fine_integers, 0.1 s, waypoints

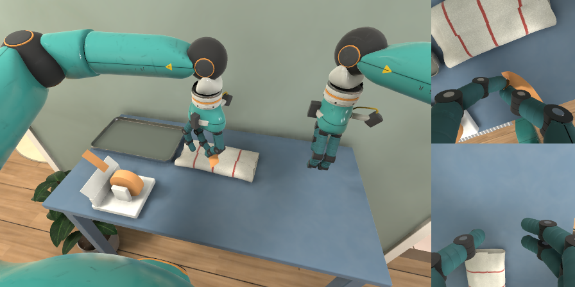R 494 -245 158, -3 0 -100, -100 2 3, 41, tips 0 -30 145, 12 29 146, -12 29 147. L 462 8 137, 1 3 -100, -46 -89 -3, 9, tips 0 5 143, 12 -5 144, -12 -38 147. Base. Camera 87 -108 539, 70 17 -69, 24 -97 0
49371,-24479,15797,21833,-22332,-277,4115,0,-2955,14502,1152,2856,14641,-1152,2883,14699,46153,815,13689,-30199,7329,-7,873,0,470,14323,1151,-465,14406,-1152,-3762,14671,0,0,0

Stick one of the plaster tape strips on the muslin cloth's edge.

49436,-24407,15854,21837,-22335,-290,4202,0,-2983,14508,1152,2855,14722,-1152,2866,14701,47158,-2136,12361,-29551,10452,-27,675,0,353,14271,1151,-212,14277,-1151,-3795,14675,-56,20,5
